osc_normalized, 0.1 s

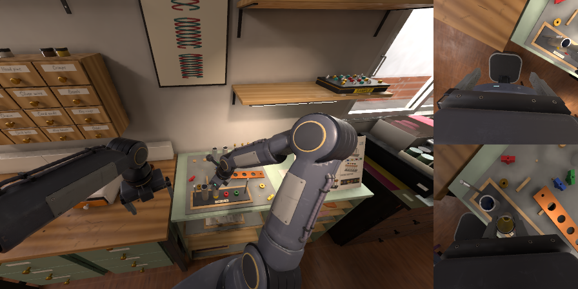R 431 -244 125, 30 16 -94, 48 -88 0, 33. L 377 21 276, 0 0 -100, 0 -100 0, 110. Base. Camera 47 -42 737, 68 -37 -63, -48 -88 0

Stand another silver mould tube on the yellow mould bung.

[0.001, 0.000, -0.045, 0.000, 0.000, 0.000, 0.51, 0.000, 0.000, 0.000, 0.000, 0.000, 0.000, -1.00, 0.000, 0.000, 0.000]
